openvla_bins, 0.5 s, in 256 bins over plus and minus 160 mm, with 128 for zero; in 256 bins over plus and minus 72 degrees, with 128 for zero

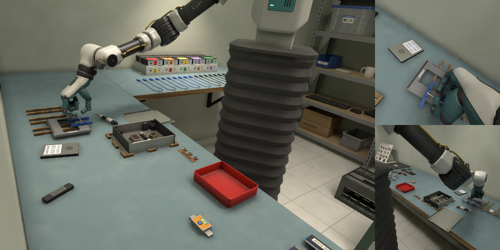R -383 -33 954, 13 93 34, -80 30 -53, 3, tips 17 34 106, 18 60 108, 6 43 74, -10 40 66, -21 39 59. Base. Camera 1226, 9 -91 -40

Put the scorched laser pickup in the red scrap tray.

128 126 126 128 128 128 7 128 128 128 128 128 128 128 128 128 128 128 128 128 128 128 128 128 128
